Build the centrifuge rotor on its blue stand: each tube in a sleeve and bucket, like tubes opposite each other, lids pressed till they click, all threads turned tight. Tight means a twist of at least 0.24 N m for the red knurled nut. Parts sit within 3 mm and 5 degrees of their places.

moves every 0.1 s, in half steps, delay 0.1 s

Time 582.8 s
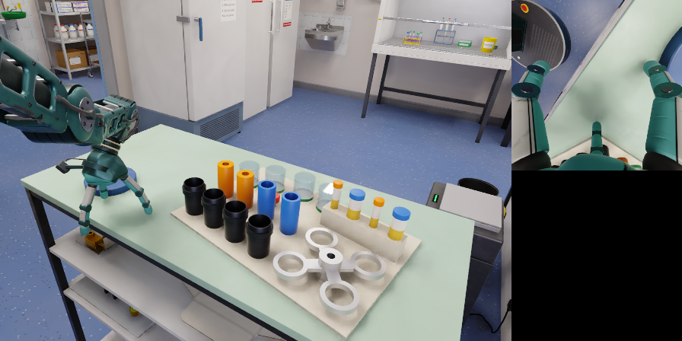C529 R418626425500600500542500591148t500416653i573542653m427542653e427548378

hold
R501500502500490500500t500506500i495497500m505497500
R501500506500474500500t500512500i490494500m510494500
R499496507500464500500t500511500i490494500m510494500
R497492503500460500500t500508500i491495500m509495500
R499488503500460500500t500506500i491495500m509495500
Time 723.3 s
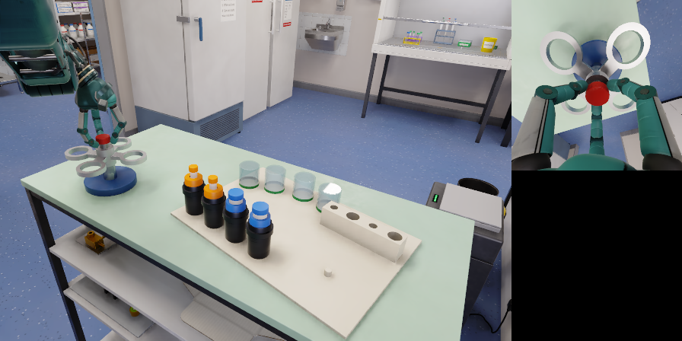C529 R402597464500600500400500495035t500475652i524514652m479512652e412537404

Rt500494500i504502500
hold
R500496500m498501500
R500484500
R502468499m499501500
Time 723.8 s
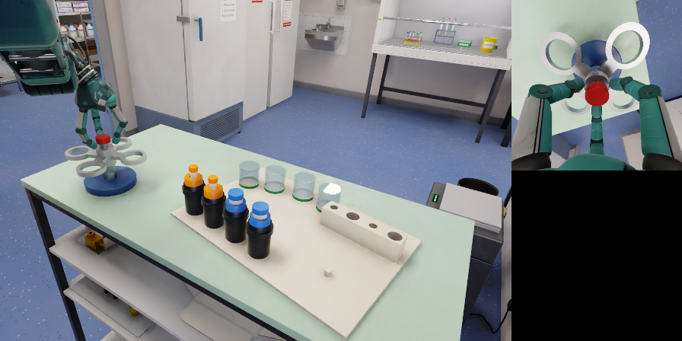C529 R402597464500600500400500495046t500469652i527516652m474515652e412537404

R505454497500496500500
R511446499500492500500t500498500i502501500m497501500
R522458500500484500500
R534478501500476500500t500497500i503502500m497502500
R545500501500470500500t500497500
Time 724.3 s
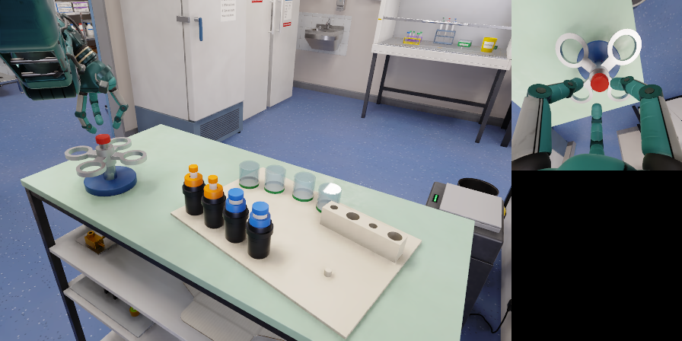C529 R406585464500600500401500486050t500467652i529517652m471517652e415541402

R552514502500466500500t500496500i503502500m497502500
R557522499499464498500i503502500m497502500
R563522501499466498500t500497500m497502500
R574522502500466500500t500496500i503502500m497502500
R585524501501468502500t500497501m497502500
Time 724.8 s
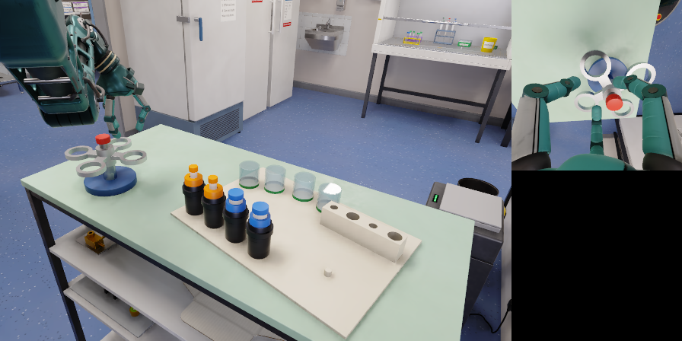C529 R421589465500600500411500455060t500462652i533519652m467519652e426552396

R594524501500474500500t500496501i504502500m496502500
R598524501502482499500
R600524501t500497500i503502500m497502500
R600524501500500500500
R598522501500508500500
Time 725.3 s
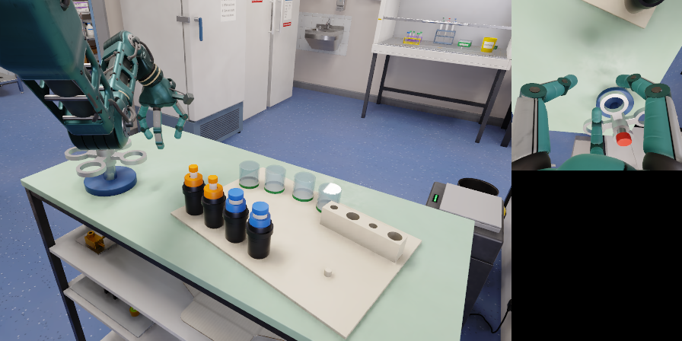C529 R448596465500600500420500441070t500457653i537522652m462522652e440558392

R601522502502514499500
R601524502502518499500
R601522502500520500500
R601522502499518498500
R598524501501516497500
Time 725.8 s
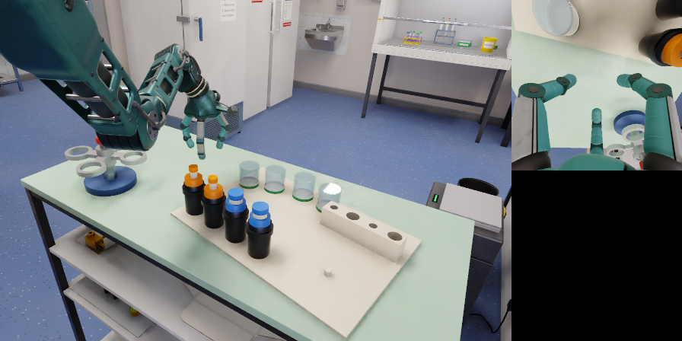C529 R475602466499600500412499453072t500456653i538522652m462522652e452555394

R598522501502512499500
R594522501500508500500
R576516501
R551510500
R524504499
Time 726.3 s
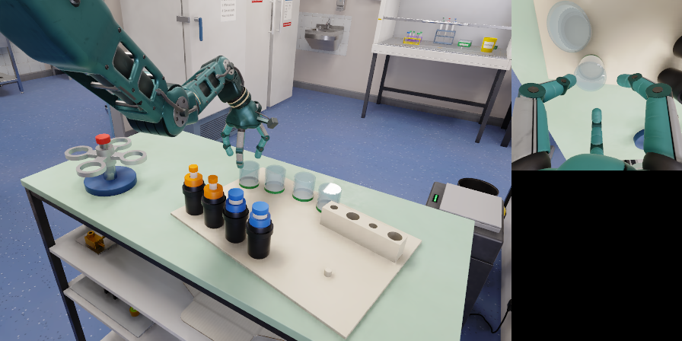C529 R499608466499600499408499460072t500456653i538522652m462522652e463550397

hold
hold
hold
hold
R500512500
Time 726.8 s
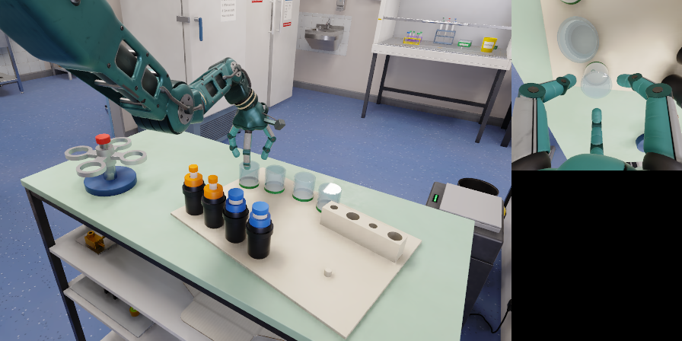C529 R501608466500600500408500460072t500456653i538522652m462522652e463550397

R500524500502500499500
R500534500
R500538500
R500532500
R500522500500498500500t500503500i498499500m502499500
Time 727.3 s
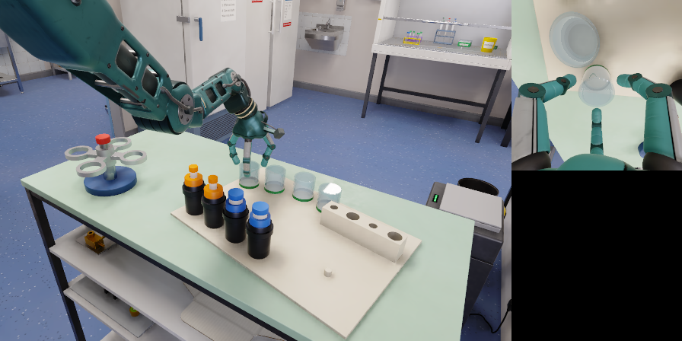C529 R501616466500600500408500460072t500456653i538522652m462522652e463549397

R500510500t500509500i493496500m507496500
R500502500500502500500t500512500i490494500m510494500
R500500500t500507500i490494500m510494500
Rt500505499i494497499m505497499
Rt500511496i486492495m513493495
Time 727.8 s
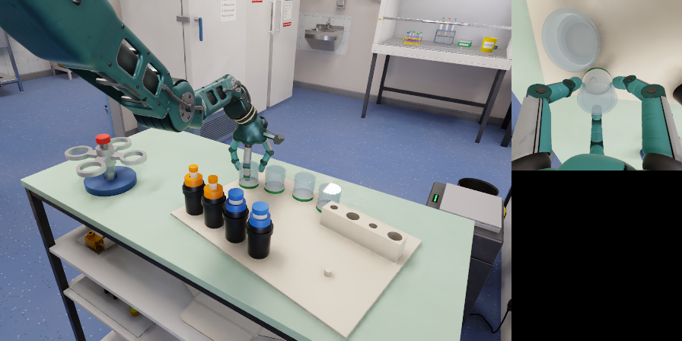C529 R501618466500600500408500460054t500465653i531518653m469518653e464549398

Rt500519492i477487489m521488490
Rt500519493i476486489m522487490
hold
Ri477487490
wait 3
R502498499
hold
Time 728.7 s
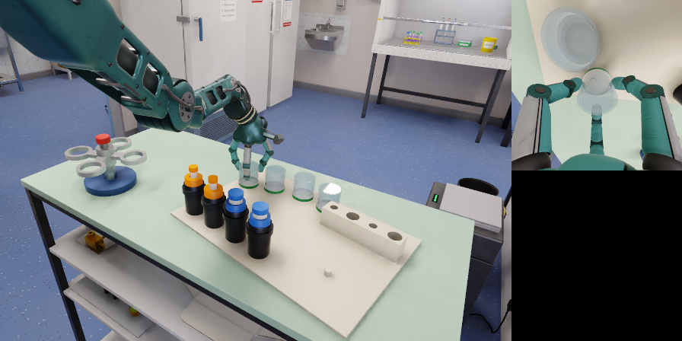C529 R501618466500600500408500460051t500467652i530517652m471517652e464549397

R499500498
hold
R500492500t500526489i468481482m531482484
R500476500t500529487i465479479m533481481
R497454495i465479479m534480481
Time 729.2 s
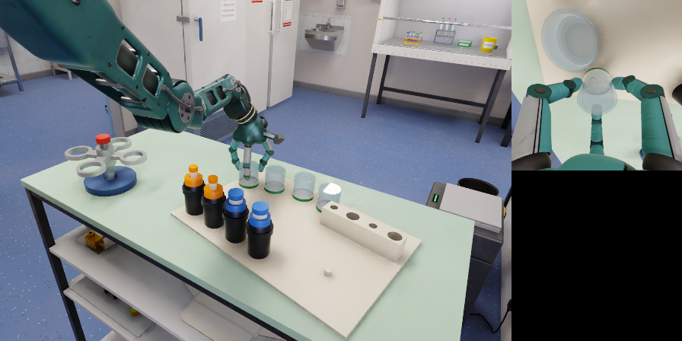C529 R501617466500600500408500460051t500467652i530517652m471517651e463550397

R494430483500498500500i465479479
R487416468500494500500i465479479
R479418452500490500500i465479479
R472428438498486501500i465479479
R470438428498484501500
